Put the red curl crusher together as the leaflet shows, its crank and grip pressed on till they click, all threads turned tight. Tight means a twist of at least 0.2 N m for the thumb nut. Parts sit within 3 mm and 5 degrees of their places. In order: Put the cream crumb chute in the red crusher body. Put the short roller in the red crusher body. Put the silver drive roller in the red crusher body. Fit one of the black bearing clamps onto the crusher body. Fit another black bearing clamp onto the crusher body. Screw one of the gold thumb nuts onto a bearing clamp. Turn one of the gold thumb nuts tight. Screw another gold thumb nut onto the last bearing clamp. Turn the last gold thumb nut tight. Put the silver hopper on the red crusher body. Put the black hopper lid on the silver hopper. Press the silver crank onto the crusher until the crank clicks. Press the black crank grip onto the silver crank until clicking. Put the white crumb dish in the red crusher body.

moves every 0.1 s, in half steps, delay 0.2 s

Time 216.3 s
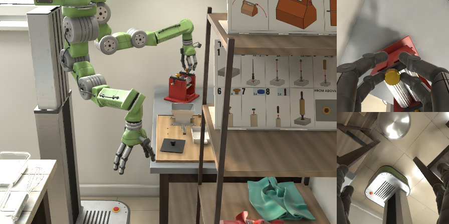C524 R472700576500600500423500436126t518426647i518574647m482574647r482426647e425646636 L539679812513599505526501404015t518516647i518484646m482481647r482519648e463626774

L496500485500618500500m500507498r500493498
L491500486500618500500m500507498
L489498489499618499500m500508498r500492497
L487498490499618499500
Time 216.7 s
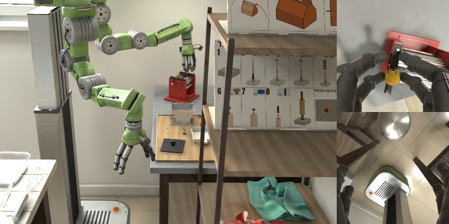C524 R472700576500600500423500436126t518426647i518574647m482574647r482426647e425645637 L538679809512599494445501416016t518516647i518484646m482481648r482519648e464627776

L484500493500618500500m500509497r500491497
L483500495500618500500m500509497
L483498497500620500500r500490497
L482498502500620500500m500510497r500490496
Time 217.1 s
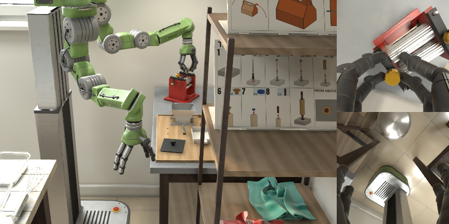C524 R472700576500600500423500436126t518426647i518574647m482574647r482426647e425645637 L536679807503599486401501485016t518516647i518484646m482482647r482519647e467627778

L485498504500618500500r500489496
L485498507500618500500m500511496r500489496
L487498510500618500500r500488496e514502497
L489498511501618501500e508500494
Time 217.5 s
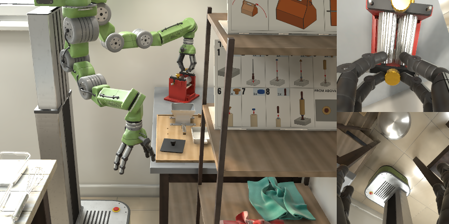C524 R472700576500600500423500436126t518426647i518574647m482574647r482426647e424645637 L532679808492599488423501564016t518516647i518484646m482482647r482519647e470628778

L493498513501618501500m500512496r500487496
L495498514500618500500r500487495
L497498514500620500500m500513495r500486495
L502498513501618499500
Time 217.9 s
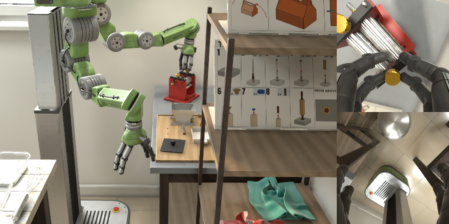C524 R472700576500600500423500436126t518426647i518574647m482574647r482426647e424646637 L531679811486599498497501600016t518516647i518484646m482482647r482519647e472630777

L504498513501618499500r500485495
L506498511501618499500m500514495
L509498508500618500500
L511498505500618500500r500484494
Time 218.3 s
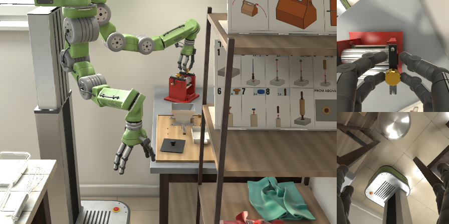C524 R472700576500600500423500436126t518426647i518574647m482574647r482426647e424646637 L532679814490599509572501569016t518516647i518484646m482482647r482518647e471638775

L511498503500612500500m500515494
L507498501501574499500r500483494
hold
Lm500516494
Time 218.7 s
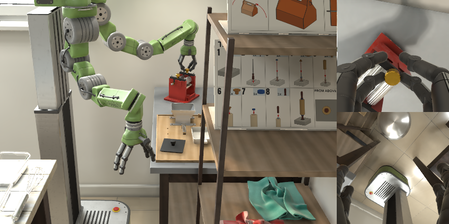C524 R472700576500600500423500436126t518426647i518574647m482574647r482426647e424646637 L535679815499599514600501497016t518516647i518484646m482482647r482518647e470643775

Lr500482493
Lt500503500i500497500m500513494r500485494
Lt500508500i500491500m500507495r500491495
Lt500510500i500490500m500503495r500495495
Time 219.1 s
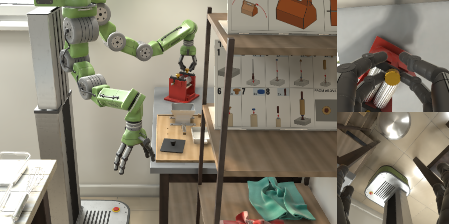C524 R472700576500600500423500436126t518426647i518574647m482574647r482426647e425646637 L535679815500599515600501492017t518517647i518483646m482482647r482518647e469643775

Li500492500m500502496r500497495
Lm500501498r500498497
Lm500500499r500500498
L496496499500494500500m500499500r500501500
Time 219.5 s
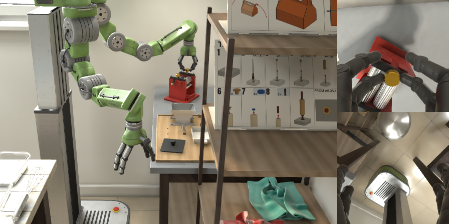C524 R472700576500600500423500436126t518426647i518574647m482574647r482426647e424646637 L535679815500599515600501492037t518527647i518474647m482480644r482519644e469643775

L490498499500454500500m500498501r500502501
L486500497500412500500m500496502r500503501
L484500496500386500500m500495502r500505502
L484498493500382500500m500495502r500505502
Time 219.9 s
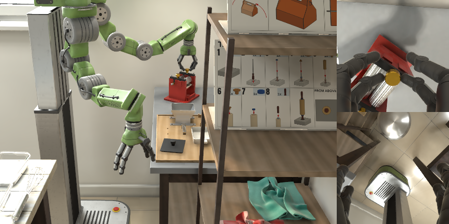C524 R472700576500600500423500436126t518426647i518574647m482574647r482426647e425646637 L534679815496599514597501523038t518527647i518473647m482478645r482521644e470641775

L486498489500380500500r500504502
L487498487499380499500
L491498486499382499500
L494498486500382500500
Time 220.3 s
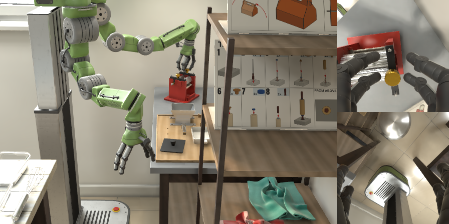C524 R472700576500600500423500436126t518426647i518574647m482574647r482426647e425646637 L531679813487599506548501588038t518527647i518473647m482473647r482526646e471633776

L497498483499382501500
L500498483499380501500
L503498486500380500500e496476507
L505498489500382500500e493486507
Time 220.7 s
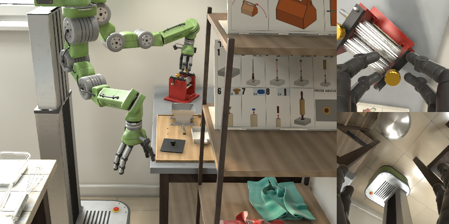C524 R472700576500600500423500436126t518426647i518574647m482574647r482426647e425646637 L531679809487599494467501594038t518527647i518473647m482473647r482527647e471625778

L510498490500382500500
L511498491500382500500
L511498494500382500500
L511498497500382500500e483502495
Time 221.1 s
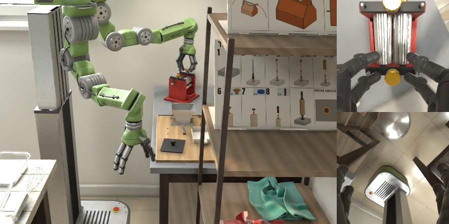C524 R472700576500600500423500436126t518426647i518574647m482574647r482426647e424645637 L533679807495599487407500537038t518527647i518473647m482473647r482527647e469622778

L513498501501382499500e483514495
L513500504500382500500
L511496508499382499500
L507498510500382500500
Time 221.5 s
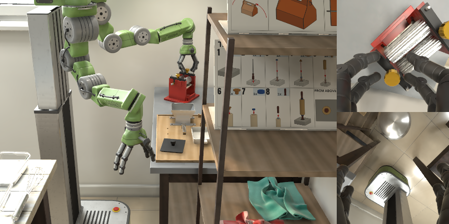C524 R472700576500600500423500436126t518426647i518574647m482574647r482426647e424645637 L537679807507599488410501456038t518527647i518473647m482473647r482527647e465623777

L506500511501382499500e487506487
Re501500499 L504498513501382499500e493516487
L502498513500382500500e494510489
L499498513500382500500e498500490
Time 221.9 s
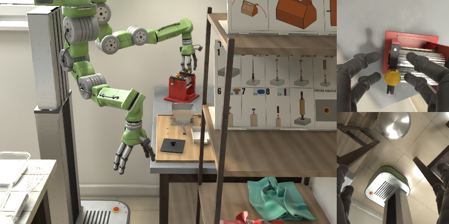C524 R472700576500600500423500436126t518426647i518574647m482574647r482426647e424645637 L539679810514599497473501404038t518527647i518473647m482473647r482527647e463623775

L496500513500382500500e501500490
L492500514500380500500e504500493
L487498513501382501500e508494494
L487498510501390501500t500497500i500503500m500503500r500497500e511496497
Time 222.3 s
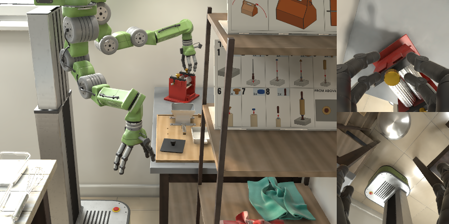C524 R472700576500600500423500436126t518426647i518574647m482574647r482426647e424645637 L538679813511599508554500416038t518527647i518473647m482473647r482527647e463623773

L490498504501430499500t500491500i500508500m500508500r500492500
L496498501501472499500t500497499i500503499m500504499r500497499
L497496500500494500500t500489496i500515495m500515495r500485495
Lt500496500i500504500m500504500r500496500
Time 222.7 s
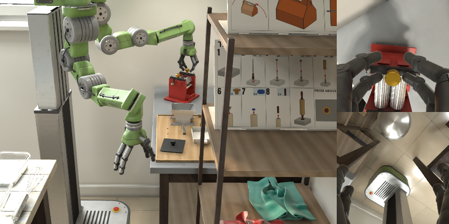C524 R472700576500600500423500436126t518426647i518574647m482574647r482426647e424645637 L537679815506599513589501455027t518521647i518478646m482478646r482522646e464623773

Lm500497501r500503501
Lt500503502i500497502m500500501r500500501
Lt500492497i500512496m500515495r500485495
Lt500481491i500527487m500529487r500471487
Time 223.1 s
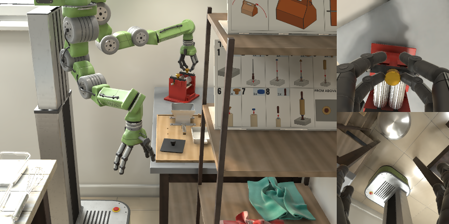C524 R472700576500600500423500436126t518426647i518574647m482574647r482426647e424645637 L537679815505599513589501455019t518517647i518482646m482480646r482521646e464623773

Lt500478489i500531483m500534482r500465482
L499498499500508500500t500488493i500518490m500531484r500469484
L504498496500548500500t500509504i500488506m500501501r500498501
L507498493500590500500t500510504i500486506
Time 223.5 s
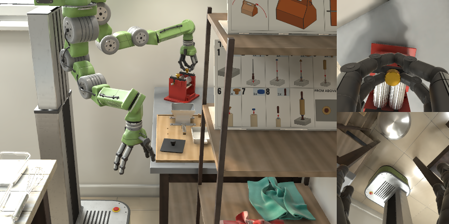C524 R472700576500600500423500436126t518426647i518574647m482574647r482426647e424645637 L537679815506599513588501453000t518507642i518497640m482483646r482518646e464623773

L507498487500612500500m500502501r500497501
L505500486499618499500i500494502m500504500
Re501498499 L503502486499620499500r500495500e497520509
L500500486499618499500t500499501m500506499r500495499
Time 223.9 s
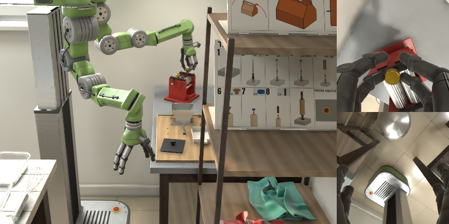C524 R472700576500600500423500436126t518426647i518574647m482574647r482426647e424645637 L539679812512599506536501407017t518517646i518484646m482480648r482519648e463625773

L497500486500618500500i500501500m500507498r500494498
L496498485500618500500
L491498486499618499500m500508498
L489498489499620499500m500508497r500493497
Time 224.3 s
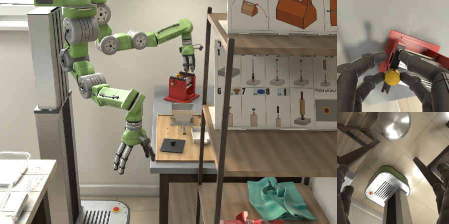C524 R472700576500600500423500436126t518426647i518574647m482574647r482426647e424645637 L538679809512599495455501411015t518516647i518484646m482481648r482518648e464628775

L486498492499620499500m500509497
L484498493500618500500r500492497
L483498495500618500500m500509497
L483498497500618500500r500491497
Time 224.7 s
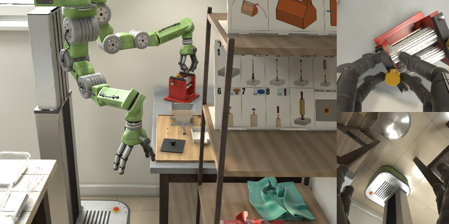C524 R472700576500600500423500436126t518426647i518574647m482574647r482426647e424645637 L536679807504599487403501475015t518516647i518484646m482482647r482519647e466627778

L483498503500618500500m500510496
L483498506500618500500r500490496
L485498507500618500500m500510496
L487498510500618500500m500511496r500489496
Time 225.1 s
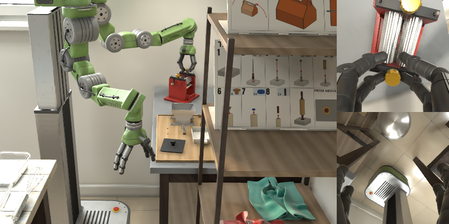C524 R472700576500600500423500436126t518426647i518574647m482574647r482426647e424645637 L533679807493599488417501556015t518516647i518484646m482482647r482518647e470627779

L490498513500620500500e510500493
Re501506499 L493496513500618500500m500512496e506496491
L496496513501618499500r500488496
L499498513501618499500m500513496
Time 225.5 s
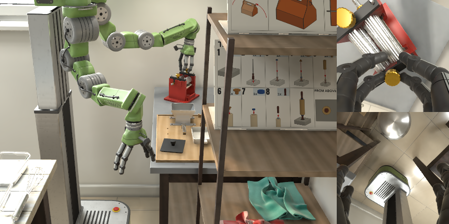C524 R472700576500600500423500436126t518426647i518574647m482574647r482426647e424645637 L531679810486599497486502599015t518516647i518484646m482482647r482518647e471628778

L503496514501620499500r500487496
L504496513500618500500r500487495
L507498510500618500500m500514495r500486495
L509498508501620499500
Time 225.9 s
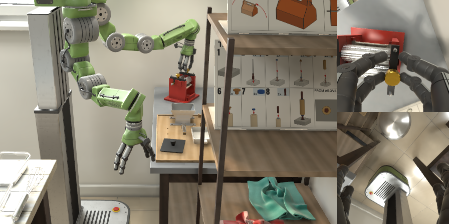C524 R472700576500600500423500436126t518426647i518574647m482574647r482426647e424645637 L532679814488599508564501576015t518516647i518484646m482482647r482518647e471635776

L511498505501618499500
L511496503500610500500m500515495r500485495
L507496501500572500500
Lm500515494r500484494
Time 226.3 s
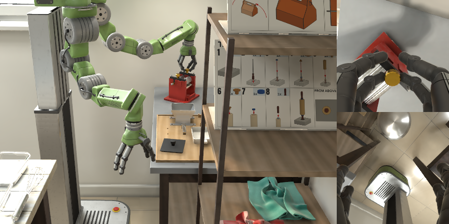C524 R472700576500600500423500436126t518426647i518574647m482574647r482426647e424645637 L535679815498599514600501505015t518516647i518484646m482482647r482518647e470641775

Lm500516494
L497498500500500500500r500484494
Lm500517493
Lt500503500i500497500m500515494r500486494
Lt500508499i500492500m500509494r500492494
Lt500511499i500489500m500504495r500496495
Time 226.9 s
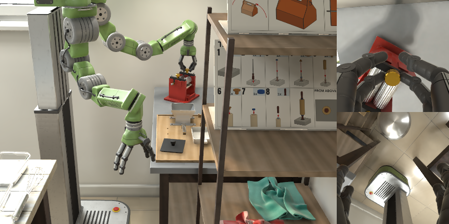C524 R472700576500600500423500436126t518426647i518574647m482574647r482426647e424645637 L535679815500599514600501492015t518516647i518484646m482482647r482518647e469642775

Lt500508500m500502496r500498496
Lm500501497r500499497
Lm500500499r500500499
L496496499500492500500m500499500r500501500
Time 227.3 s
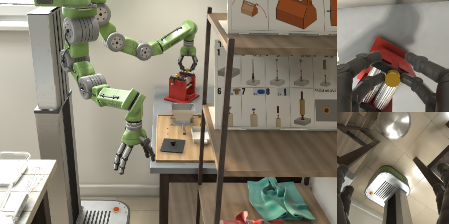C524 R472700576500600500423500436126t518426647i518574647m482574647r482426647e424645637 L535680815500599514600501492036t518526647i518474646m482481644r482519644e469642775

L491498497500454500500m500497501r500502501
L486500497500412500500m500496501r500503502
L484500496500386500500m500495502r500505502
L484498493500380500500m500495502r500505502
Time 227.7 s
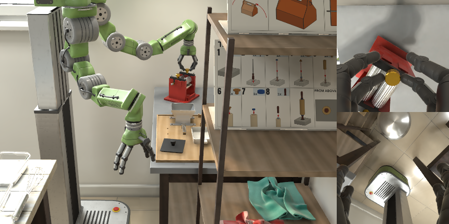C524 R472700576500600500423500436126t518426647i518574647m482574647r482426647e424645637 L534679815497599514599501512038t518527647i518473646m482479644r482521644e470640775

L486498489500382500500
L487498487500382500500
L491498486500382500500
L493498485500382500500r500501500
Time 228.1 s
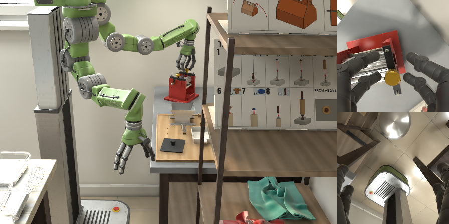C524 R472700576500600500423500436126t518426647i518574647m482574647r482426647e424645637 L532679813488599507557501582038t518527647i518473646m482474646r482526646e471632776

L497498483500382500500
L501498484500382500500
L504498487500382500500
L505498489500382500500e492480506
